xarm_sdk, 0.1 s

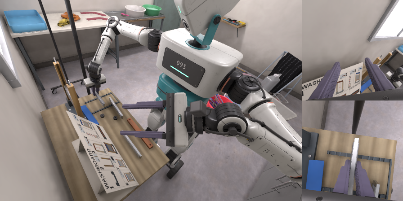R 321 -500 84, -2 -26 -97, -100 9 0, 13. L 479 67 499, 52 -77 -38, -56 -64 52, 62. Base. Camera 632 261 832, -55 -44 -71, -71 69 13
right.set_servo_cartesian([321.2, -500.4, 83.9, -179.9, -15.1, -95.2])
right.set_gripper_position(89)
left.set_servo_cartesian([479.3, 67.0, 499.1, 125.6, -49.8, 5.6])
left.set_gripper_position(411)
base.move(0.0, 0.0, 0.0)

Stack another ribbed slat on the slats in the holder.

right.set_servo_cartesian([338.4, -499.4, 127.9, -179.9, -15.0, -95.2])
right.set_gripper_position(2)
left.set_servo_cartesian([479.2, 67.2, 499.1, 125.6, -49.8, 5.6])
base.move(0.1, 0.0, 0.0)
